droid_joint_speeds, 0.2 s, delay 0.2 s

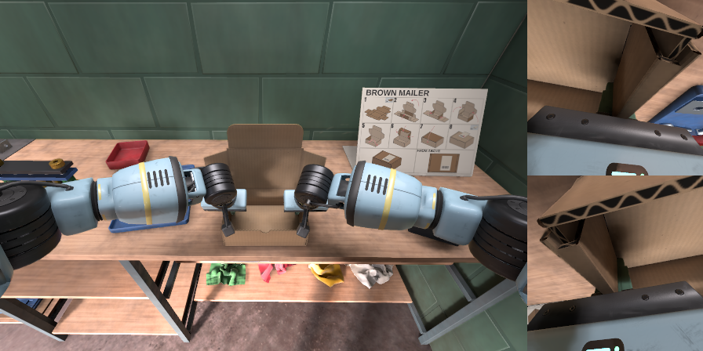R joints 97 24 -92 85 -127 70 -112, 612 -108 19, 44 -1 -90, -1 100 -1, 9. L joints 101 22 -98 83 57 -68 70, 614 102 19, 43 1 -90, 0 100 2, 9. Torso joints 452. Base. Head 0 40. Camera 170 0 527, 77 0 -64, 0 -100 0

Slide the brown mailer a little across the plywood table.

[0.00, 0.00, 0.00, -0.01, 0.00, -0.01, -0.01, 0.94, 0.00, -0.01, 0.00, -0.01, 0.00, 0.00, -0.01, 0.94, 0.000, 0.023, 0.067, -0.14, 0.00, 0.00]
